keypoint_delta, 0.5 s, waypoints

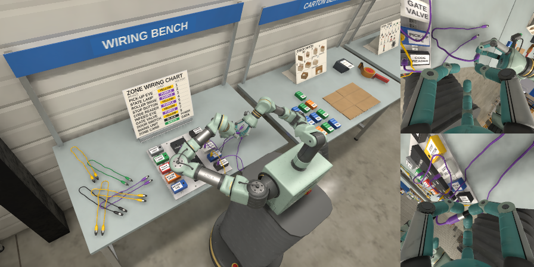R 344 1184 977, -52 77 -37, 82 31 -49, 12, tips 0 -15 132, 10 5 130, -12 9 132. L 278 1100 911, 44 82 38, 9 -46 88, 34, tips 0 25 147, 21 -12 146, -21 -12 147. Base. Camera 1332, 7 77 63, 100 -9 0

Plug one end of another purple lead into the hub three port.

R500500500510503494491496506t500505497i497498498m506494495 L509527520564430504516473556t500500500i500500500m500500500 B500500500
